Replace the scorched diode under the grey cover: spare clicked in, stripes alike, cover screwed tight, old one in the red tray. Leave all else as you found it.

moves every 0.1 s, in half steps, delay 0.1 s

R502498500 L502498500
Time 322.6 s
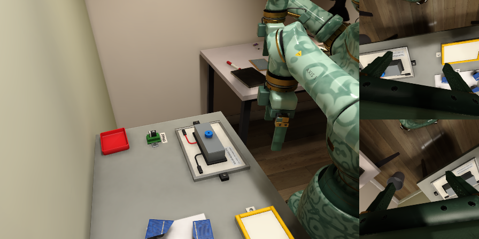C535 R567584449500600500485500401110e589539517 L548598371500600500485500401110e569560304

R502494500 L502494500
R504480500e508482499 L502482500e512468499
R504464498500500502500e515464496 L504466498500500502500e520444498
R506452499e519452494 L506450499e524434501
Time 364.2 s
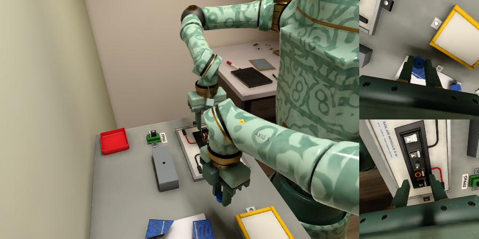C535 R514629416500600500403500477043e508557487 L514623342500600500552500414025e556550286

R500544500
R502530500498500500460
R502516500498500500460
R500504500500500500460
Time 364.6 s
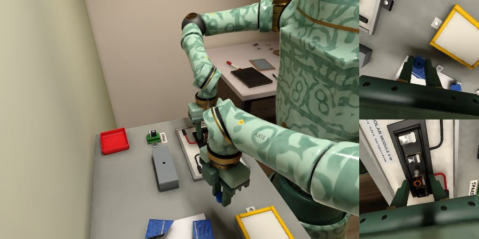C535 R514636416501600500403501477029e508561486 L514623342500600500552500414025e556550286

R502500500500500500490
R502498500500500500490
R502488500500500500490
R502474500
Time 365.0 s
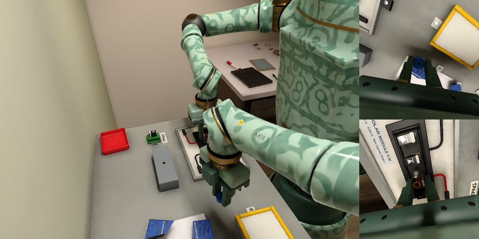C535 R514636416500600500403500477024e508561486 L514623342500600500552500414025e556550286

R502458500
R498440500500502500500
R476430501496516502500
R449452504492530499500
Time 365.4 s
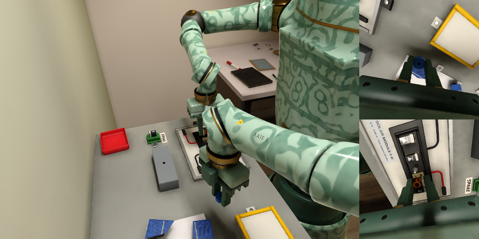C535 R512627416500600498402500481024e508556488 L514622342500600500552500414025e556550286

R417480506488544499500
R399496506484554500500
R392502507481560504500
R392502507483560506500
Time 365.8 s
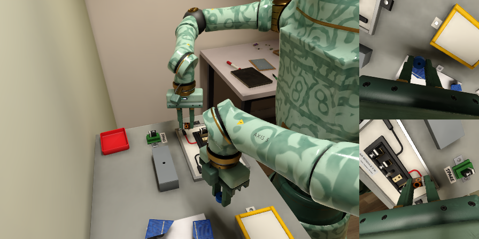C535 R491625417499599488402501520024e510559493 L514623342500600500552500414025e556550286

R390504509485560508500
R388504507485560510500
R386502508485560510500
R386502510486560512500
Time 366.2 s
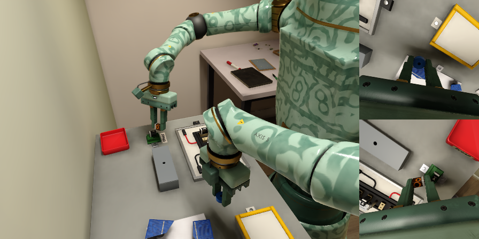C535 R467626419487597481420501560024e510563492 L514623342500600500552500414025e556550286

R386500510488560515500
R386500510490560517500
R388500511492560517500
R396500512494556517500
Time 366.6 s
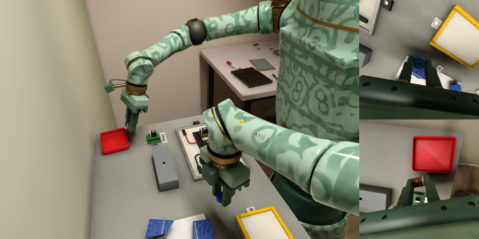C535 R440627422467593485459501591024e508566484 L514623342500600500552500414025e556550286

R420500510496544514500
R447500508497530510500
R471498503499514508500
hold
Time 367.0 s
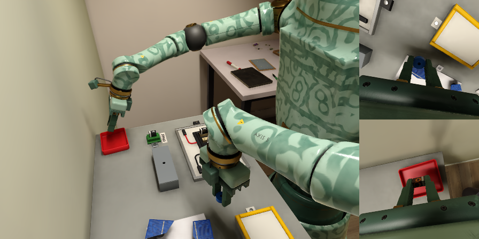C535 R429627423459591490477500597024e507567475 L514623342500600500552500414025e556550286

hold
R502498500500500500500
R502502500
R502514498
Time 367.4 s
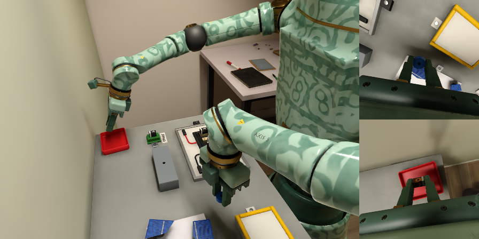C535 R430628423459591490477500597024e507567475 L514623342500600500552500414025e556550286

R504530497
R504540498
R502542498
R500536500
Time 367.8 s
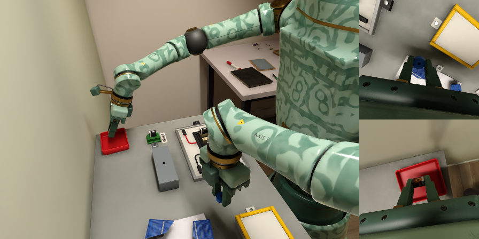C535 R430637423459591490477500597024e508571473 L514623342500600500552500414025e556550286

R502528500
R502514500
hold
hold
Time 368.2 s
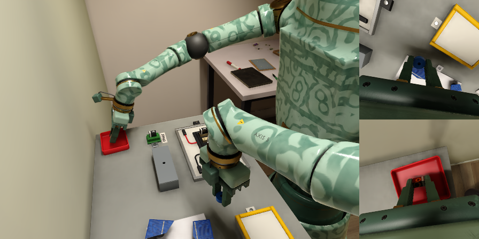C535 R430640423459591490477500597024e509573472 L514623342500600500552500414025e556550286

R502498500500500500518
hold
hold
hold
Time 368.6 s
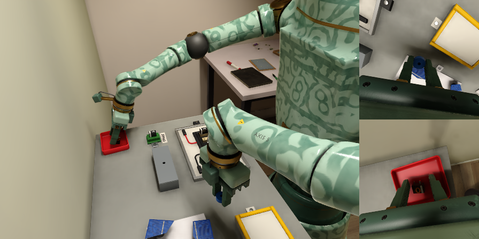C535 R430640423459591490477500597042e509573472 L514623342500600500552500414025e556550286

R500496500
R500480500
R504462500500498500500
R520448500501480494500
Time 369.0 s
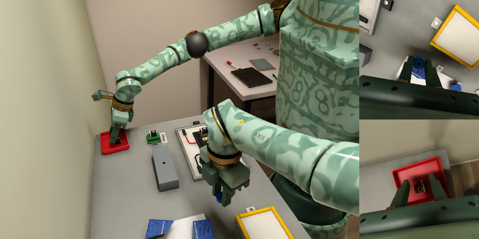C535 R431634423460591489474500597042e508571473 L514623342500600500552500414025e556550286

R538446499503456488500
R552462500508436483500
R566482500512420481500
R570490500516414482500
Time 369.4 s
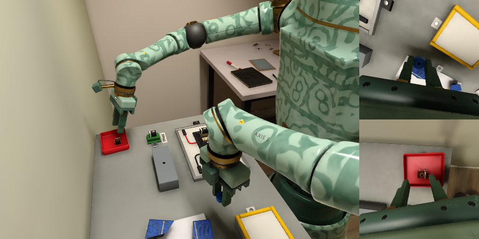C535 R441628423476595481437500577042e508565481 L514623342500600500552500414025e556550286

R570492504518414484500
R572492507522414487500
R569492508524414489500
R565492510523416493500
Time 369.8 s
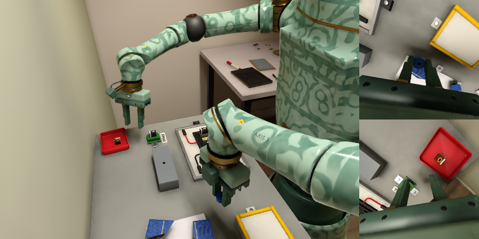C535 R456626424496599487403499524042e507559483 L514623342500600500552500414025e556550286

R559494509521424494500e500480502
R545496510516442498500
R530496506512460499500
R514498502506480501500
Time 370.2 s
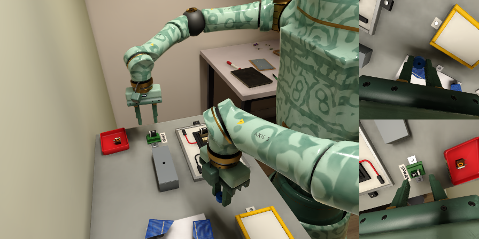C535 R465625426500600499402500479042e507555484 L514623342500600500552500414025e556550286

R506498499502494500500
hold
hold
R502516500
R502534500
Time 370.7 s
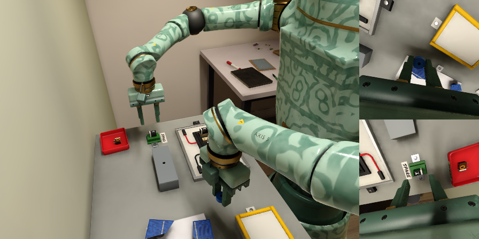C535 R466625426500600500403500477042e507555484 L514623342500600500552500414025e556550286

R502550502
R504556502
R504548500
R502532500
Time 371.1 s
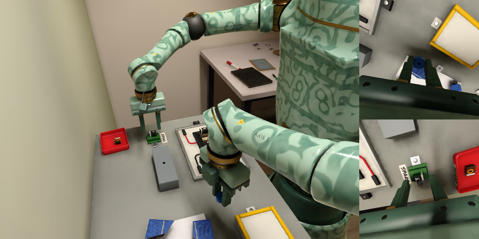C535 R466636426500600500403500477042e508562483 L514623342500600500552500414025e556550286

R500516500500500500500
hold
hold
R502498500500500500460
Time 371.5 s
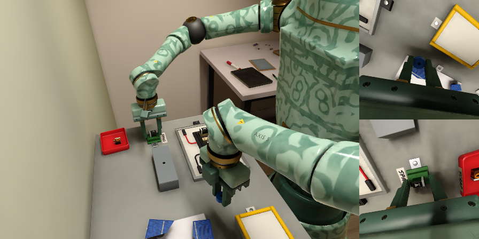C535 R466639426501600500403500477042e508563482 L514623342500600500552500414025e556550286

R502498500500500500460
R500498500500500500460
hold
R502496500
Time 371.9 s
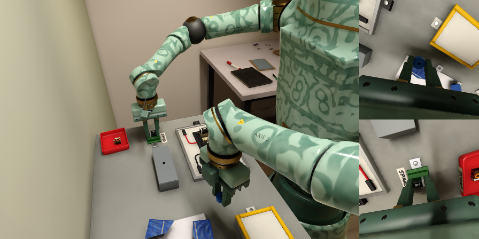C535 R466639426501600500403501477024e508563482 L514623342500600500552500414025e556550286

R502482500
R502466500
R504444500
R514430498
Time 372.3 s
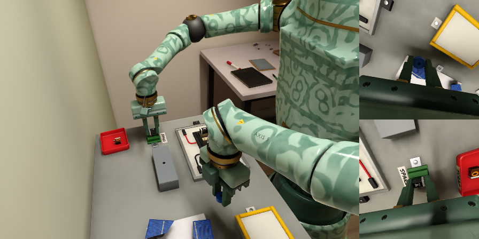C535 R467634426500600500403500477024e507559484 L514623342500600500552500414025e556550286

R545444491
R576470485
R593488481
R599498480
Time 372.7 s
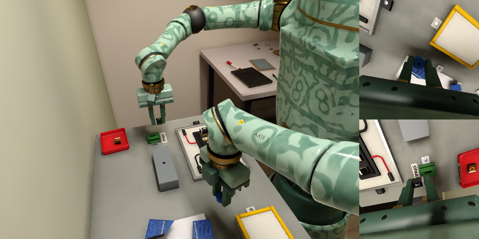C535 R480624423500600500403500477024e508554489 L514623342500600500552500414025e556550286

R601502480
R599502480
R599502478502500498500
R595504479
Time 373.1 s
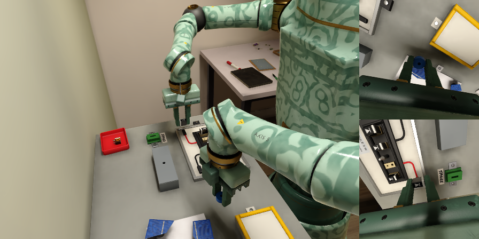C535 R499623419500600500403500477024e509555490 L514623342500600500552500414025e556550286

R576520485
R552536490e501536490
R525540495
R508534499
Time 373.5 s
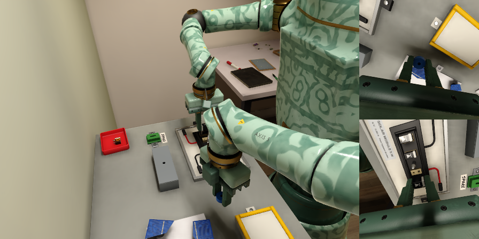C535 R513629416500600500403500477024e508561487 L514623342500600500552500414025e556550286

R502520500
hold
R500500500
hold
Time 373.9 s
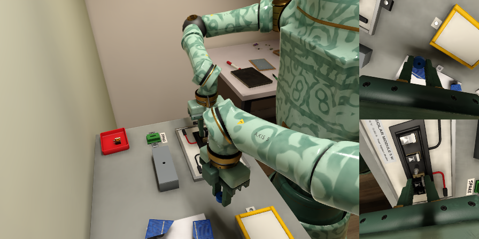C535 R514632416500600500403500477024e509562487 L514623342500600500552500414025e556550286

hold
R502504500
R502510500
R500512502
R500510502
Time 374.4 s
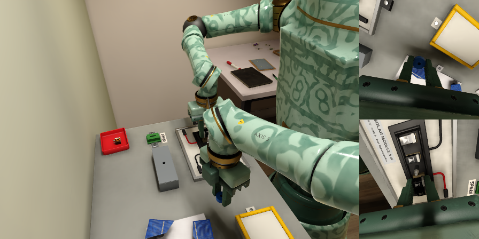C535 R514634416501600500403501477024e509564487 L514623342500600500552500414025e556550286

R500510500
R500514500
R500518500
R500524500
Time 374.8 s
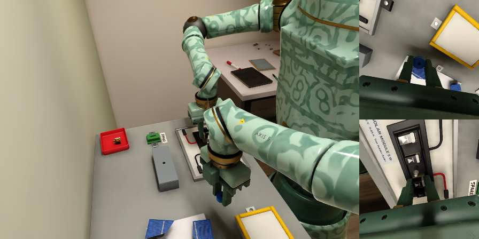C535 R514635416500600500403500477024e509564487 L514623342500600500552500414025e556550286

R500530500
R500534500
hold
hold
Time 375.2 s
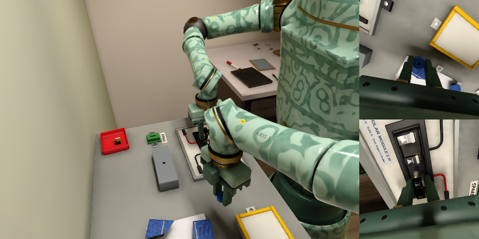C535 R514636416500600500403500477024e509565487 L515623342500600500552500414025e556550286

R500518500
R502510500
R502502500
R502496500
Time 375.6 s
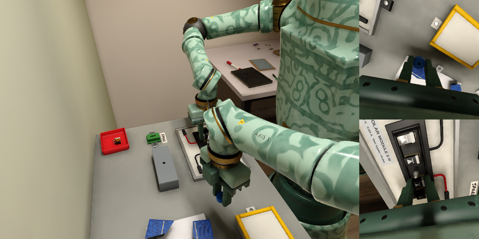C535 R514636416500600500403500477024e509565487 L514623342500600500552500414025e556550286

hold
hold
R500498500
R500500500500500500513
hold
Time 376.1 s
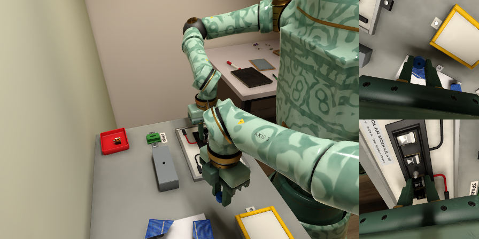C535 R513636416500600500403500477038e509565487 L514623342500600500552500414025e556550286

hold
hold
R502496500
R502476500
R498454498500500500506
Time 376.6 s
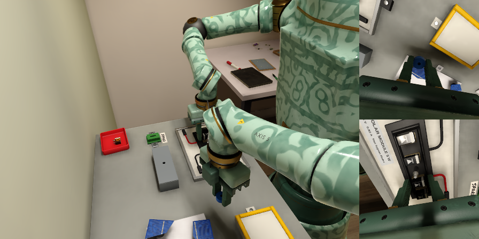C535 R514634416500600500403500477037e509563487 L514623342500600500552500414025e556550286

R484442484
R466444468500500500510
R442464449
R425488437500500500510
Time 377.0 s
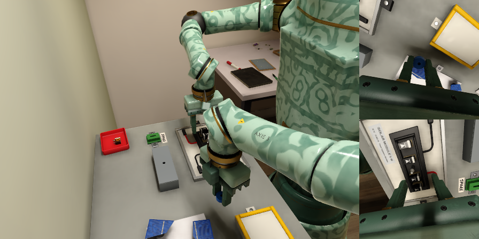C535 R506624409500600500403500477054e507557481 L514623342500600500552500414025e556550286

R418496430
R418498430500500500510
R420498430498500502500
R425498435498500502504
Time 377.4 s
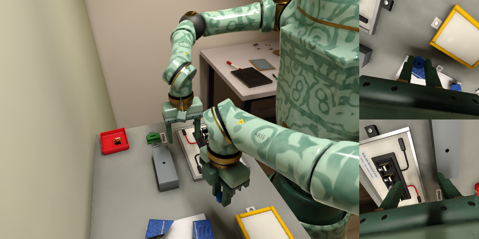C535 R490623396501600501403502477074e506556463 L514623342500600500552500414025e556550286

R442498451
R458500465
R478500483500500504500
hold
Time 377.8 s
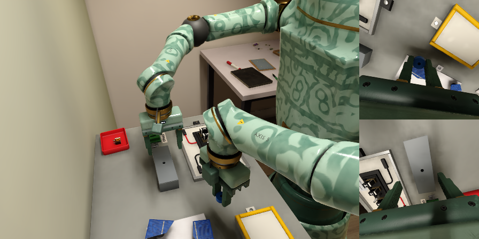C535 R479623386502600500403502477078e507556452 L514623342500600500552500414025e556550286

hold
hold
R500520500500500500497
R500540500500500500493
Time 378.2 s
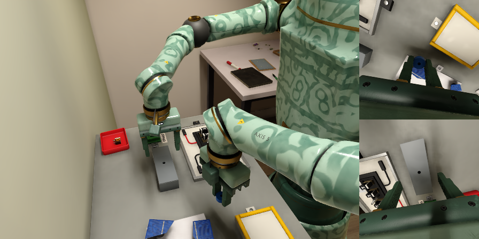C535 R479625386501600500403501477078e507557452 L514623342500600500552500414025e556550286

R500556500
R500562502498502502500
R500554500
R500540500
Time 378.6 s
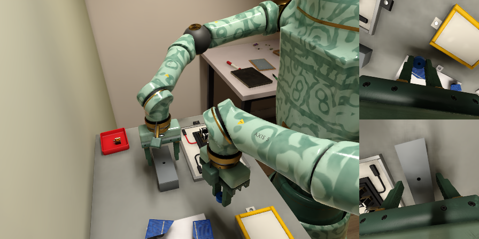C535 R479636386500600500403500478071e508564450 L514623342500600500552500414025e556550286

R502520500
hold
hold
R500498500500500500479
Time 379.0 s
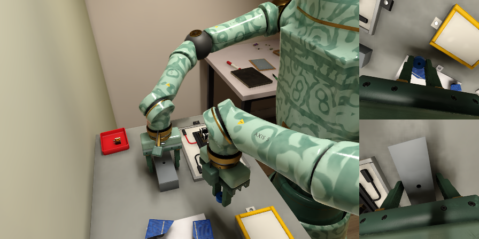C535 R479640386500600499403500478071e509566450 L514623342500600500552500414025e556550286

hold
hold
hold
R502494500
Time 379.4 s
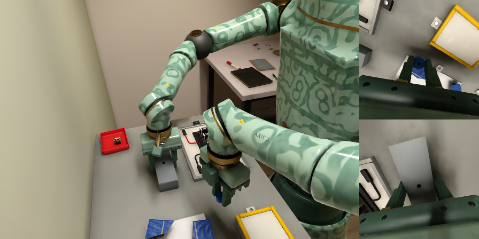C535 R479640386500600500403500478055e509566450 L514623342500600500552500414025e556550286

R502478500
R502456502
R505430505e490464517
R515416508e489456525
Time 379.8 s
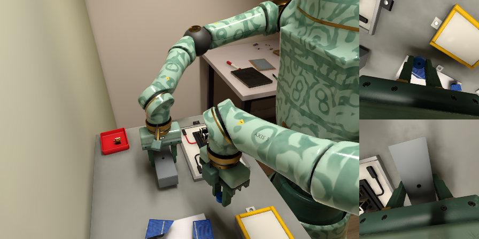C535 R480629386500600499403500478055e508561452 L514623342500600500552500414025e556550286

R539430525e487460545
R567458544e488476565
R584482556502498498500
R588496559
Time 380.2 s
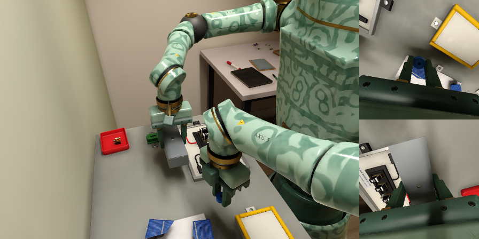C535 R493621396499600499403499477055e505555465 L514623342500600500552500414025e556550286

R590500559
R590502557
R582508554
R571516547
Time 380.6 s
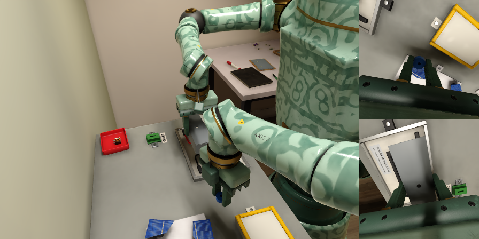C535 R509621406499600499403499477055e506555479 L514623342500600500552500414025e556550286

R545532530
R519546510
R504546502
R500538500
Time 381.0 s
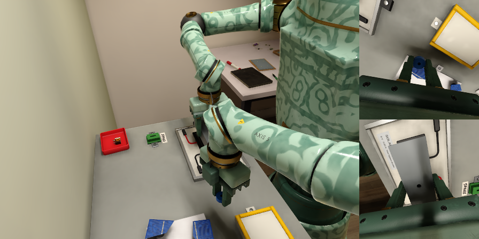C535 R515629410500600500403500477055e507560481 L514623342500600500552500414025e556550286

R500520500
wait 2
R502500500
hold
R502504500
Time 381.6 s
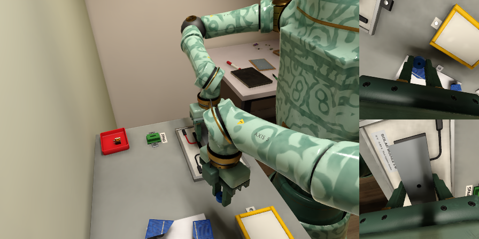C535 R515632410500600500403500477055e507562481 L514623342500600500552500414025e556550286

R500508500
R500510500
R500508500
R502508500
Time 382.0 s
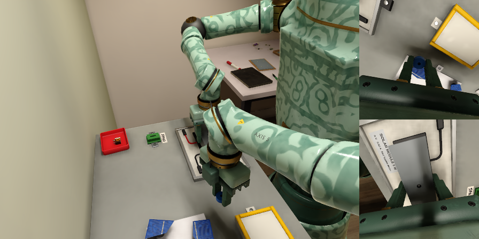C535 R515634410500600500403500477055e507563481 L514623342500600500552500414025e556550286

R502510500
R502510502
R500510502
hold
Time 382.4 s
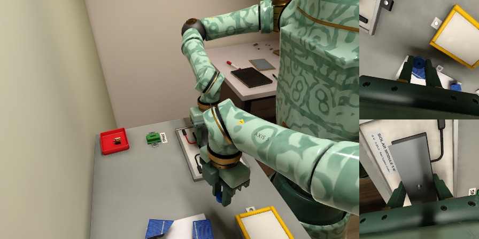C535 R515635410500600499403500477055e508564481 L514623342500600500552500414025e556550286

R500498500500500500500
hold
hold
hold
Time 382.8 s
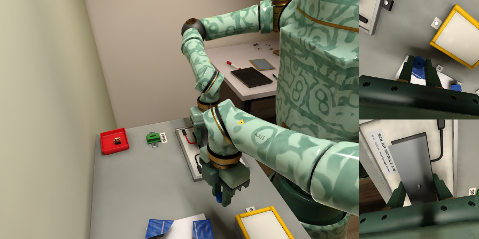C535 R515635410500600499403500477055e508564481 L514623342500600500552500414025e556550286

hold
hold
R502500502500500500516
hold
hold
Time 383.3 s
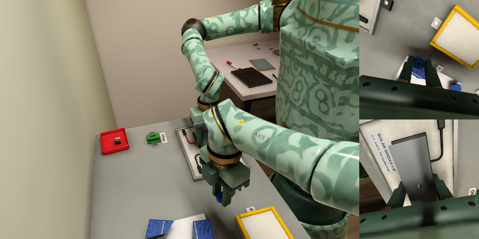C535 R515635410500600499403500477071e508564481 L514623342500600500552500414025e556550286

hold
R500492500 L501498506
R500472500 L501498522500498500500
R499452506 L501498544500496500500
